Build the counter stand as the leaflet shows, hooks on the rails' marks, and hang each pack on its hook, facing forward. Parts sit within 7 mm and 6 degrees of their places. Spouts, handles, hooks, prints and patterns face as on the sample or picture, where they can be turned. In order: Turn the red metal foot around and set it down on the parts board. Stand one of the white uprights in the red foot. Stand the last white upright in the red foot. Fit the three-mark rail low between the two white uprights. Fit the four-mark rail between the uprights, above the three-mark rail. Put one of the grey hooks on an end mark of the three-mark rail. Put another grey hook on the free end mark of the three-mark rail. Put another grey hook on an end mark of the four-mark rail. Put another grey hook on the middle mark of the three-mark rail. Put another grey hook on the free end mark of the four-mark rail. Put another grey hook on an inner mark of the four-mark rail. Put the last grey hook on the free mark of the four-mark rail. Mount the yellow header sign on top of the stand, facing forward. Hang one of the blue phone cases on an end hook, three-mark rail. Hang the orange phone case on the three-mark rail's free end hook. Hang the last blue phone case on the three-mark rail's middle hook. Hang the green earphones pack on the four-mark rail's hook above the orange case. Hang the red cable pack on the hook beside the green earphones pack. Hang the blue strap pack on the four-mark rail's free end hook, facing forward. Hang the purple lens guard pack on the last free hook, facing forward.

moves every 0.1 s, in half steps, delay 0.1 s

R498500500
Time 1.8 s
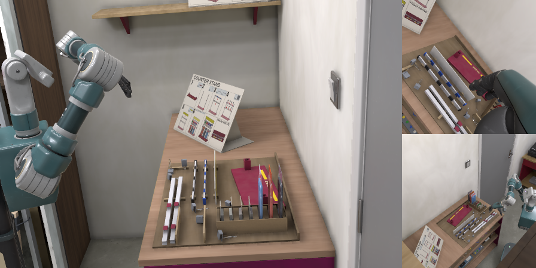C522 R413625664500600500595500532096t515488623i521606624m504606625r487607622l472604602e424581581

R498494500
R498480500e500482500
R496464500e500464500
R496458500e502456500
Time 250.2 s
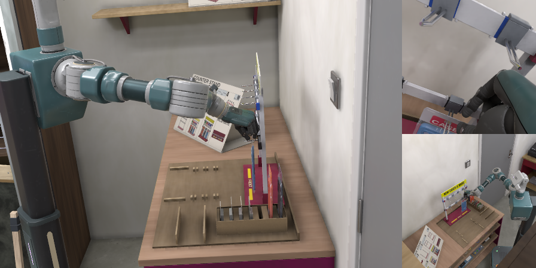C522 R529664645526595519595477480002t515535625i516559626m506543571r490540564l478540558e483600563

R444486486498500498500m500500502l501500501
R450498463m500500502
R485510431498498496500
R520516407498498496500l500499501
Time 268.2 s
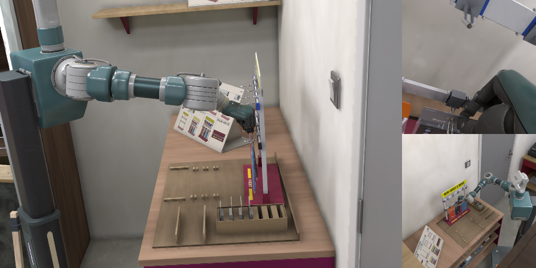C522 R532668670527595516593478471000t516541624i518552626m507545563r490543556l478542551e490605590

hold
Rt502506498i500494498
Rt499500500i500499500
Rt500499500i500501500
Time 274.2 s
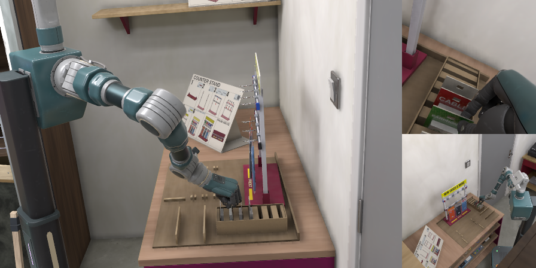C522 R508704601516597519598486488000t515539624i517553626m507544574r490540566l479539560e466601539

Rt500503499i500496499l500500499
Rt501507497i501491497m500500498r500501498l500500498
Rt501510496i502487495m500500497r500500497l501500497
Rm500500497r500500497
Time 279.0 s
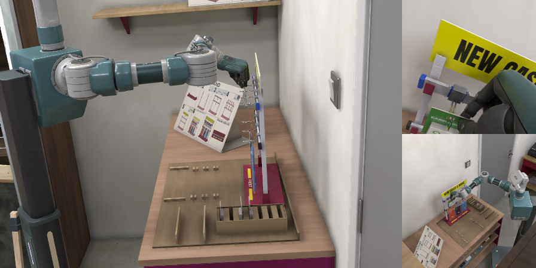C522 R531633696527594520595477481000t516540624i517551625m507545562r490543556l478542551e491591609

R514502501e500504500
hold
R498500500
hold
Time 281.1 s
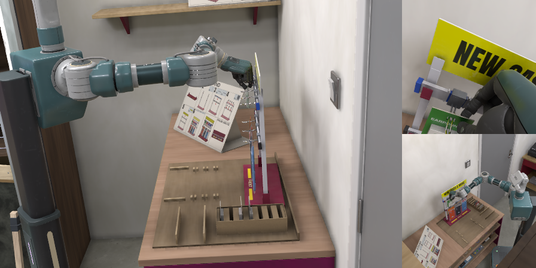C522 R533634696527594520595477481000t515536624i517555626m507545563r490543556l478542551e491592608

R494484501m500499504r500498506l501498506
R492472501m500499507r500500504l500499504
R492462501m500500504r500500503
R486460499t500497500i500503500m500501504r500500502l500500502
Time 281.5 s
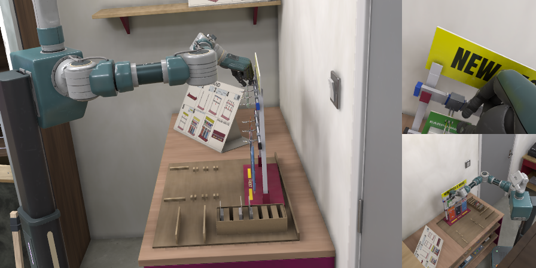C522 R533631696527594520595477481000t515536624i516557626m507543569r490541562l478540556e491591608

R462470500m500500502e500484498
R437488495m499500502r500500502e500488496
R432512469m499500502r500500502l500500502
R441536436498500498500m500500502r500500502
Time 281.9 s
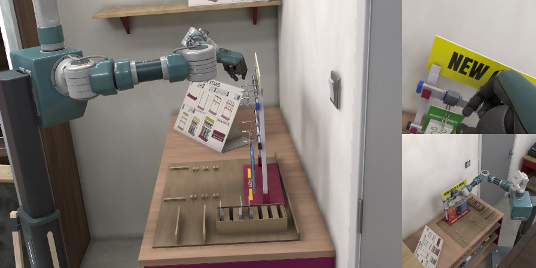C522 R524626695527594520595476481004t515533624i516560626m506544572r490541564l478540557e491588608

R456550412498500496500
R466556405r500499501l501500501e499524414
R468558405498498496500e491522414
R468558407e487522413
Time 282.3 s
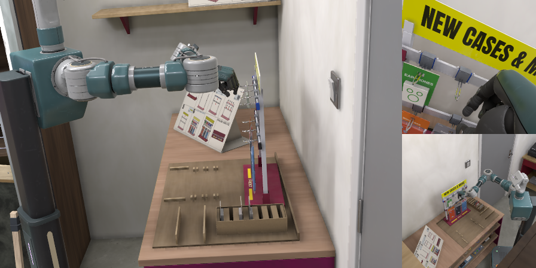C522 R516636677529594519595474481004t515533624i516560626m507544574r490540566l478540559e491592594

R468558407498500496500l500499500e483522411
R472558406498500496500e477524412
R476560408e471522415
R480564408498500496500e467518413
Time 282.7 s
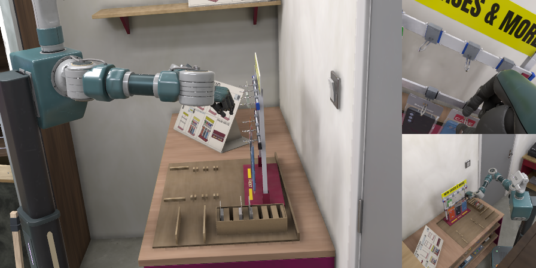C522 R511649658532593518594471482004t515533624i516560626m507544574r490540566l479539559e488597576

R484566409e461516416
R490568411498498496500e457512418
R497570412498498496500e456506424
R501572413e454504430
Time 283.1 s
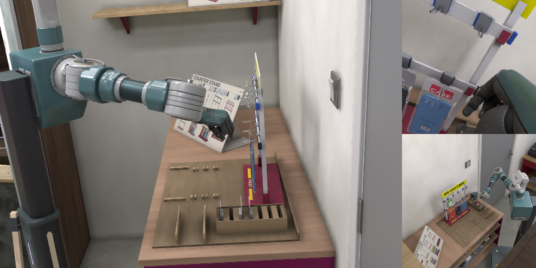C522 R509663638534593518594469484004t515533624i516560626m507544574r490540566l479539559e481600559

R503572413500500496500e458500442
R503574413
R503574415498500496500
R503572415498500496500
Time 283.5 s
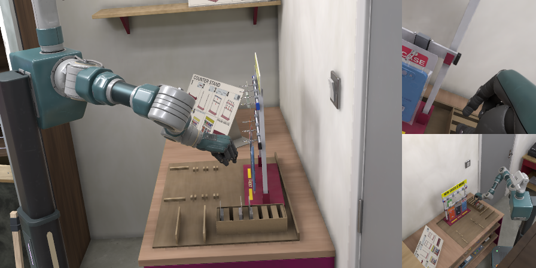C522 R510678620536592517593467484004t515533624i516560626m507544574r490540566l479539559e473601546

R503570417500498496500
R502566421500498496500
R501552438
R500536458
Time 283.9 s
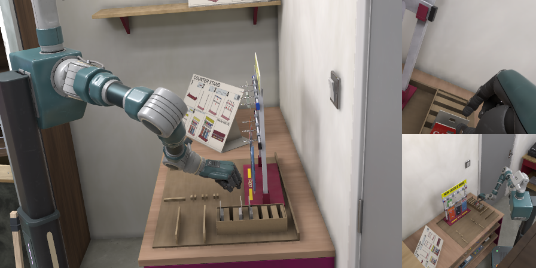C522 R511693603538591517592464485004t515533624i516560626m507544574r490540566l479539559e467601540

R500518478
hold
hold
hold
hold
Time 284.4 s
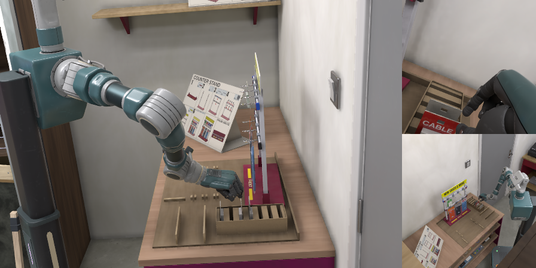C522 R511696599538591517592464485004t515533624i516560626m507544574r490540566l479539559e466601539

hold
R498498502
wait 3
R506506501498502500500
R514514502
R517524506
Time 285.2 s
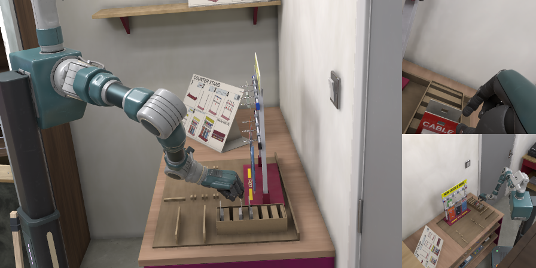C522 R513697599538591516592464485004t515533624i516560626m507544574r490540566l479539559e467602540

R511530507500502500500
R505528506
R500524504
R496514502
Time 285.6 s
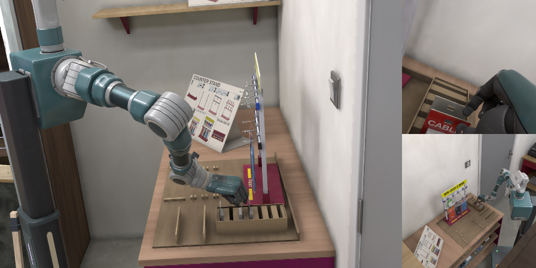C522 R515703600538591516592465484004t515533624i516560626m507544574r490540566l479539559e470605544

hold
hold
Rt500502500i500497500
Rt499504500i500495500
Ri500495500
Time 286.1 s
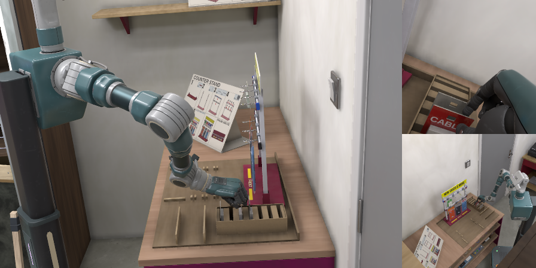C522 R515704601538591516592464484003t515534624i516560626m507544574r490540566l479539559e471606546

Rt500504500i501494500
Rt500504500i501494499
Rt500504500
Rt500504500i500499499
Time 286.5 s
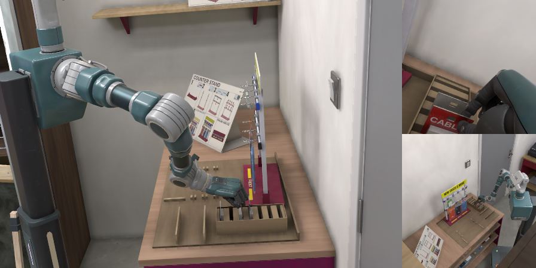C522 R515704601538591516592464484000t515538624i516554626m507544574r490540566l479539559e471606545

Rt501502499i501496499
Rt501506497i501491497m500500498r500501498l500501498
Rt501509496i502486495m500500497r500500497l501500497
Rm500500497r500500497l501501497
Rm500500497r500500497l501501497
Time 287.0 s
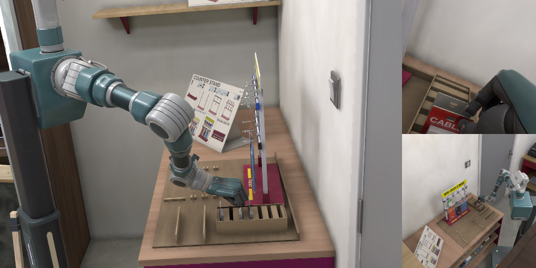C522 R515704601538591516592464484000t515540624i517552625m507544572r490540564l479539558e471606545

Rt501509497i502489496m500500497r500500497
Rm500500497r500500497l500500498
R496498498m500500497r500500497l500500498
hold
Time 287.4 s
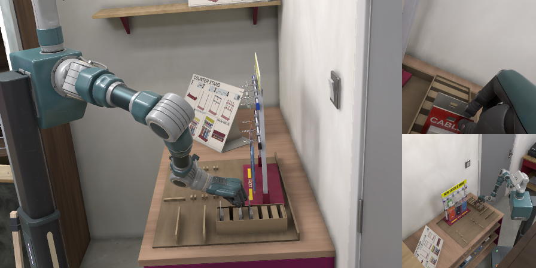C522 R515704601538591516592465484000t515540624i517552626m507544569r491540560l479540555e471606545

Rm500500497r500501498l500501498
hold
Rm500500497r499501498l500501498
R496490500500500504500
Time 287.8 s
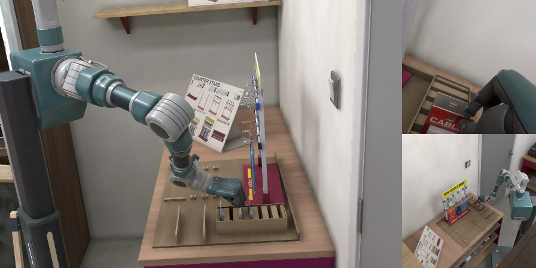C522 R515704601538591516592465484000t515540624i517552626m507544565r491541558l479541552e471606545

R498476500501500510500
R500452500502502516500m500501499r500502499
R502428500503502524500
R496418519505502524500
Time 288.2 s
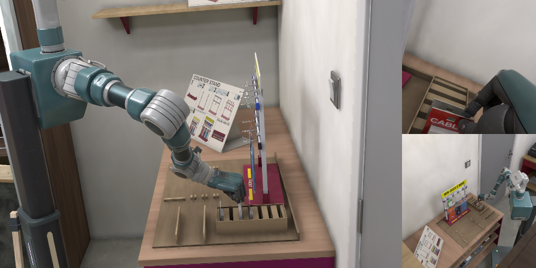C522 R515698600530594516595473483000t515540624i517552625m507544563r490542556l478541551e468602542

R487418548504500516500
R480426573501500508500
R477432585500502502500
R475436589500502498500
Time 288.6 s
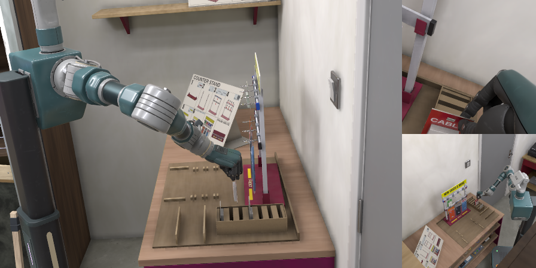C522 R512682611520596517597483482000t515540624i517551625m507545563r490543556l478541551e464597537

R473436589500500496500e545504547
R475436587500500496500
R477436589
R481438588500502498500
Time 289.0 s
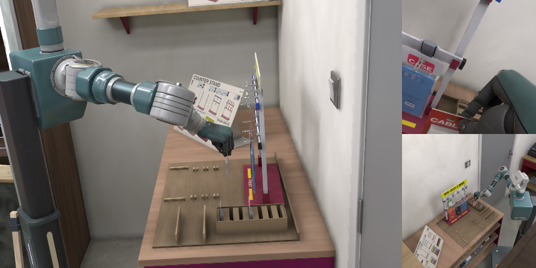C522 R508669629522596517596481481000t515540624i517551625m507545563r490543556l478541551e473598547

R487436590500502496500
R493434589
R499434589500500496500
R505434588e535480581
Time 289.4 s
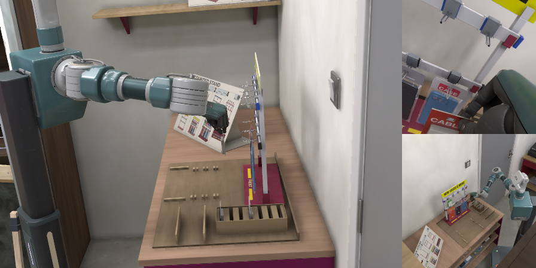C522 R506656648524596517596479480000t515540624i517551625m507545563r490543556l478541551e483599563

R509434588502500496500
R511434587502502496500
R509434588500502496500
R519440582500500496500
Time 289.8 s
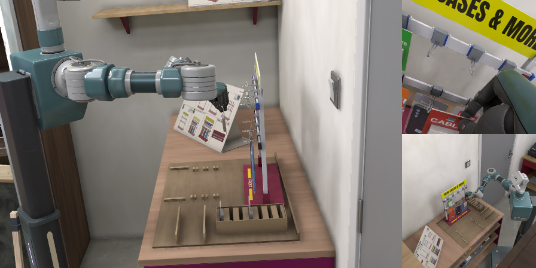C522 R509642666527595517595477479000t515540624i517551625m507545563r490543556l478541551e490595581

R534446571e507476562
R545462547e502480538
R545480521502500498500
R532496503
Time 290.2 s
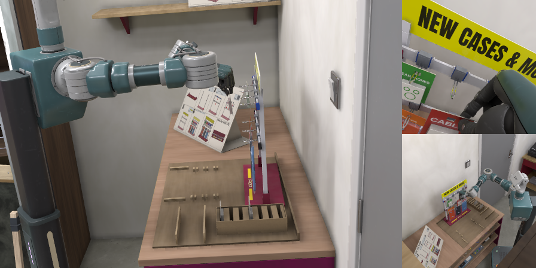C522 R516633679528595516595475479000t515540624i517551625m507545563r490543556l478541551e491590594

hold
R500498500
hold
hold
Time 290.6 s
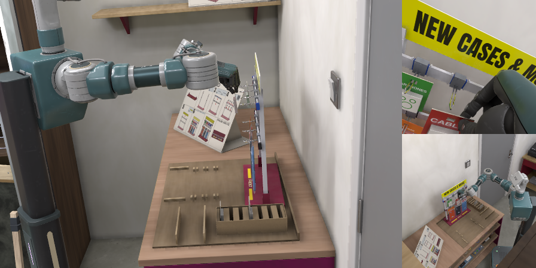C522 R520633679529594517595475479000t515540624i517551625m507545563r490543556l478541551e491590594

R496500500
hold
R496502500
hold
R496500500
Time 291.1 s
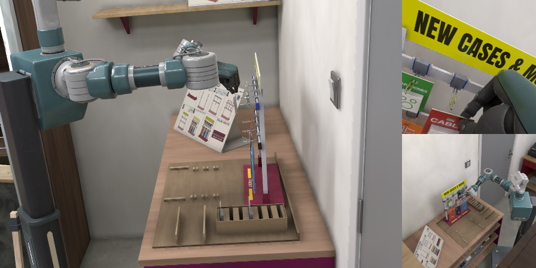C522 R520633679529594517594475479000t515540624i517551625m507545563r490543556l478541551e491590594

hold
hold
R506498501500504502500
R514500501502506504500
R520500502
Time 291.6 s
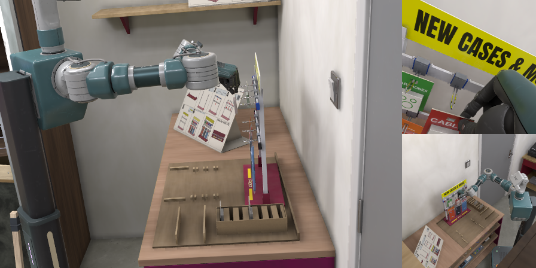C522 R520633679529594517594475478000t515540624i517551625m507545563r490543556l478541551e491590594

R522500500502502502500
R524498497502502500500
R524498497
R524498497
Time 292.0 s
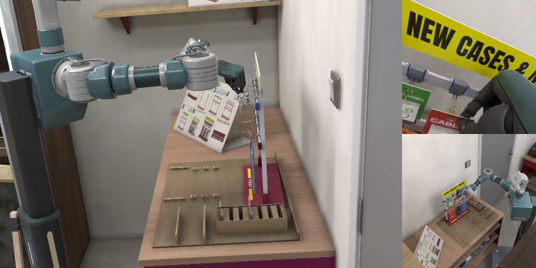C522 R526633679527595517594477476000t515540624i517551625m507545563r490543556l478541551e491591594

R522498500
R518500500
R514502499
Rt502510497
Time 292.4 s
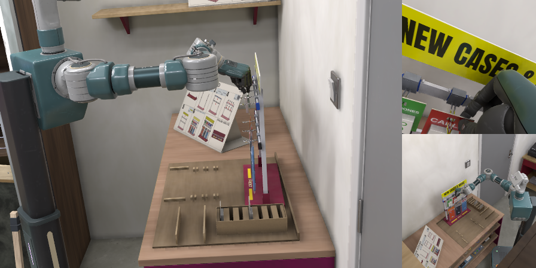C522 R531633679528595518594477476000t515540624i517551625m507545563r490543556l478541551e491591594

hold
R496500500
hold
Rt501508497i501492497
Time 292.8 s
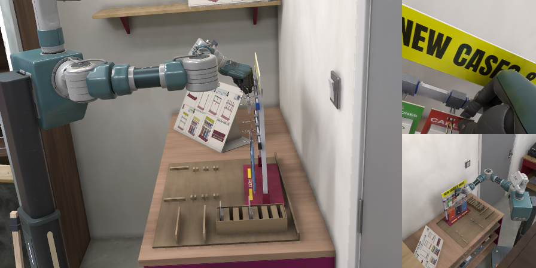C522 R532634679528594518594477476000t515540624i517551625m507545563r490543556l478541551e491591593

Rt500503499i500497499
R496498500t500499500i500501500
Rt500499500i500501500
Rt500498500i500502500
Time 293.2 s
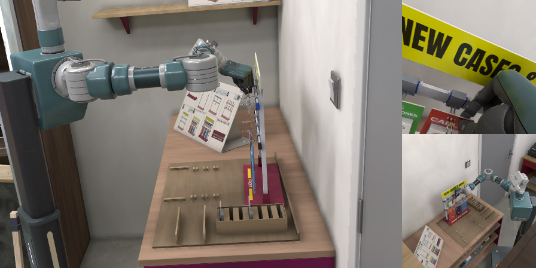C522 R532634679528594518594477476000t515539624i516552626m507545563r490543556l478541551e491592593

Rt500498500i500502500
Ri500502500
Ri500503500m500500502r500499502l500499501
R496496500m500499505r500499504l500499503
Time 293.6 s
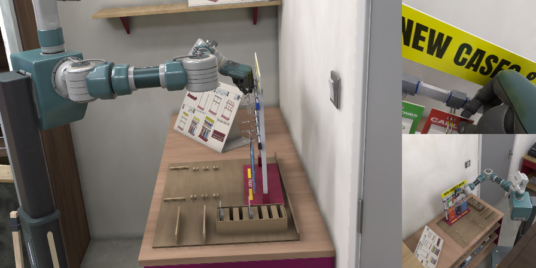C522 R532634679528594518594477476000t514537624i517554626m507545563r490543556l478541551e491592593

R494484501i499502500m500497506l500499503
R492472501m500499506r500499506l501499505
R492462501m500501504
R486462499t501497500i500503500m500501504r500499505l500500503e498478502
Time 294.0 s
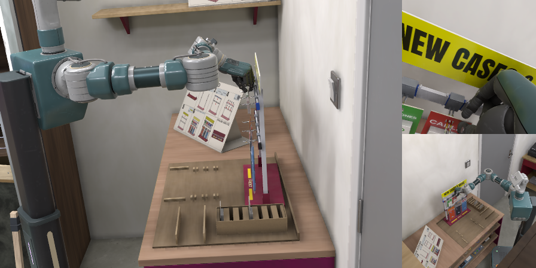C522 R532631679528594518594477475000t514537624i516557625m507542569r490541561l478540555e491591593

R466470500t501496500i500504500r500500502l500500502
R442484500500496500500t500497500r500500502l500500502
R431500493498484500500m499500502
R432518481498472500500
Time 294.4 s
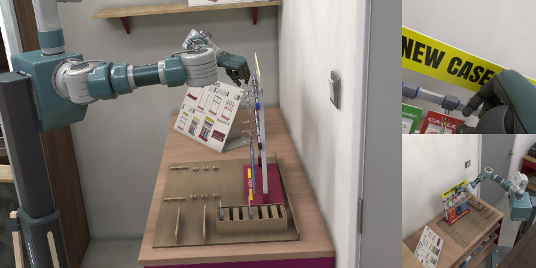C522 R526625679528594518594477476004t515533624i516560625m507544573r490541565l478539558e491587593

R447526473498466500500m500500501
R459528470496462500500
R465528474496462500500e484508427
R467528473496462500500
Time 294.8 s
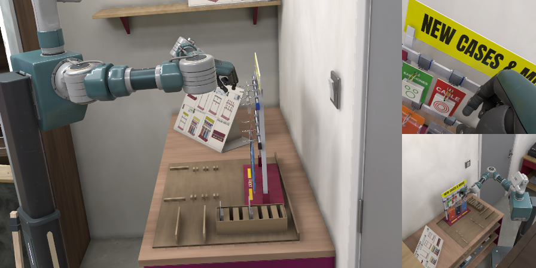C522 R515630674523595522597477499004t515533624i516561626m506544575r490541566l478540559e490590581

R467526475498460500500
R469528473496460500500
R471528473496462500500
R473528473498462500500
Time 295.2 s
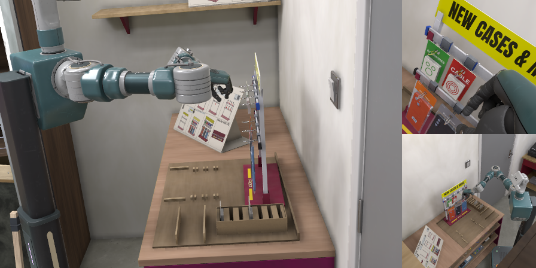C522 R508636668516596525594478527004t515533624i516561626m506544575r490541566l478540559e485592567

R473528473498462500500
R475528472498462500500
R475526474498462498500
R477528474498462498500
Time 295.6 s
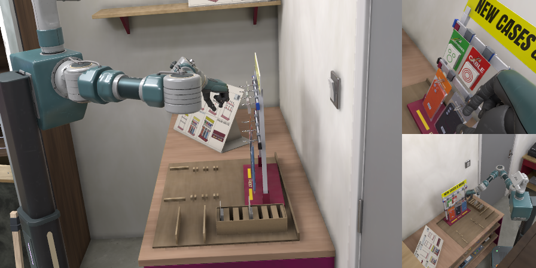C522 R503642663509596526583478551004t515533624i516561626m506544575r490541566l478540559e479594554

R479528474498460498500
R481528472496460498500
R481528472496462498500
R481528474498462498500
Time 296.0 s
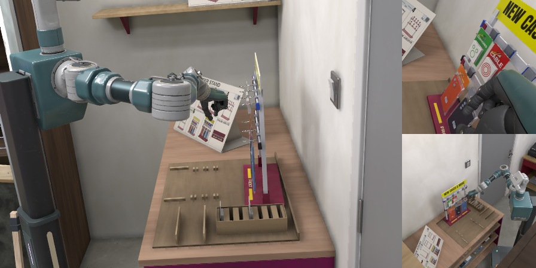C522 R499648657502597526565479573004t515533624i516561626m506544575r490541566l478540559e472595545

R483528476498460498500
R485526475498464498500
R490516485498476498500
R493506495
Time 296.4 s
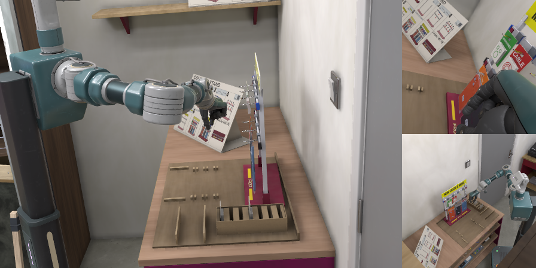C522 R495654651496597524543480588004t515533624i516561626m506544575r490541566l478540559e468595540

R494500503500498500500
hold
R496498500
hold
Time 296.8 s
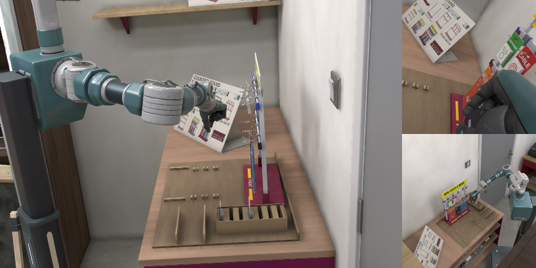C522 R495655651495597524539480590004t515533624i516561626m506544575r490541566l478540559e468595540

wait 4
R496498502
hold
hold
hold
R491512491498484498500
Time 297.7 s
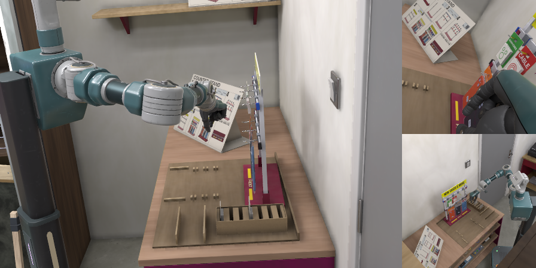C522 R495655650495597524539480590004t515533624i516561626m506544575r490541566l478540559e468595540

R488524479498470498500
R489530473498462498500
R489528473500460496500
R489526475500460496500
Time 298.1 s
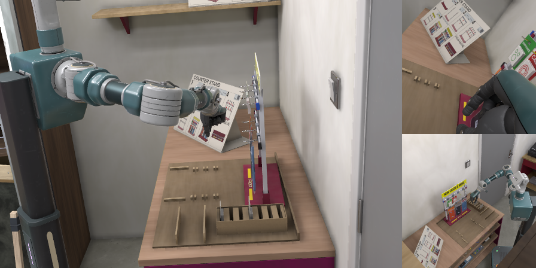C522 R494659647492597521523481595004t515533624i516561626m506544575r490541566l478540559e467596539

R491526475500460496500
R493526477500460496500
R493526477500460496500
R495528474500462496500
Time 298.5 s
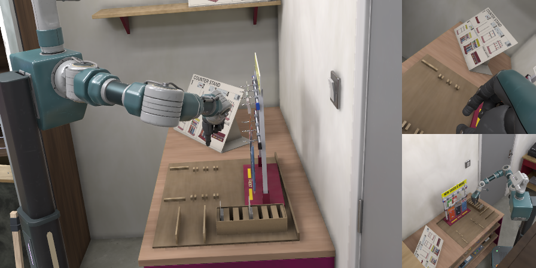C522 R493665641489598519495481598004t515533624i516561626m506544575r490541566l478540559e468596540

R497528472500462496500
R497528474500462496500e520504520
R499526474500460496500e521502524
R501526474500460496500
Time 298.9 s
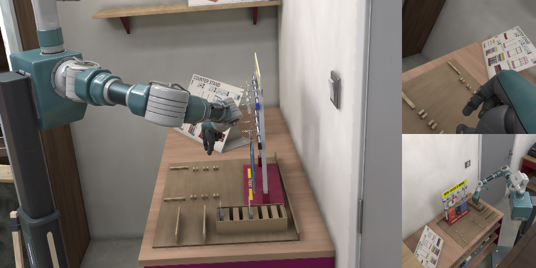C522 R492671635486598515468481593004t515533624i516561626m506544575r490541566l478540559e470598543

R501528474498462498500
R503530474500462498500
R505528473500462496500
R505528473500462496500
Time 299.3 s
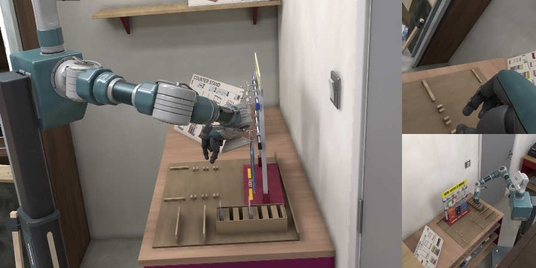C522 R494677630484598511443482580004t515533624i516561626m506544575r490541566l478540559e474599548

R507526475500462496500
R509528473502460498500
R511528473502460498500e520508534
R511528473502462496500e520508534
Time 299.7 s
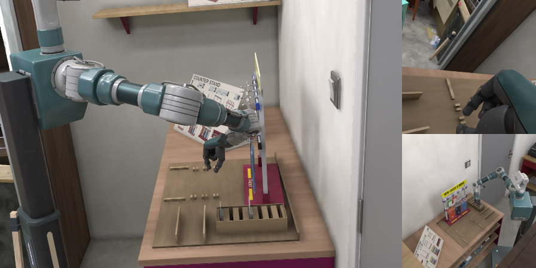C522 R496683624484598508423483561004t515533624i516561626m506544575r490541566l478540559e478602554

R511528475500462496500e518510534
R511528473500462498500e516514535
R513528472502462498500e518518538
R515526474502464498500e514514535
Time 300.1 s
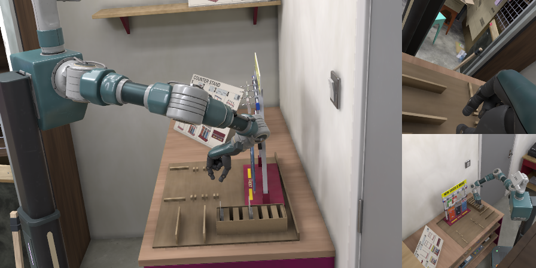C522 R499689618484599504409483537004t515533624i516561626m506544575r490541566l478540559e482604561

R514526476500466498500e514512537
R508520481500472498500e511512529
R504512485500480498500
R501504492500490498500
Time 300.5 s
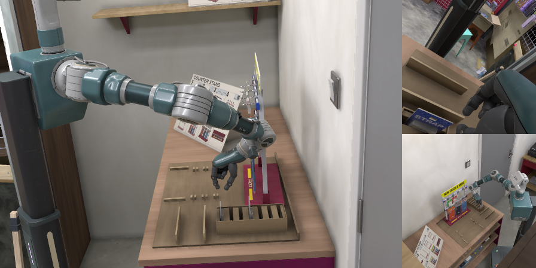C522 R502694613484599502402484514004t515533624i516561626m506544575r490541566l478540559e485606568

hold
hold
hold
R490510499
R484520498500500498500
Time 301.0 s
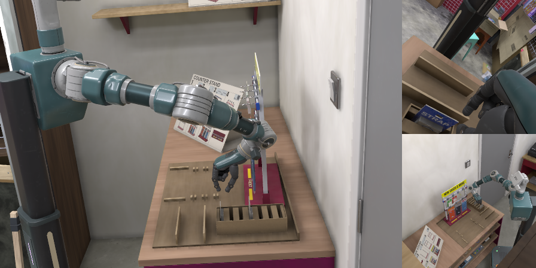C522 R503695611484599501402484510004t515533624i516561626m506544575r490541566l478540559e485607569

R481530496
R485534496
R490534497498498500500
R494528501
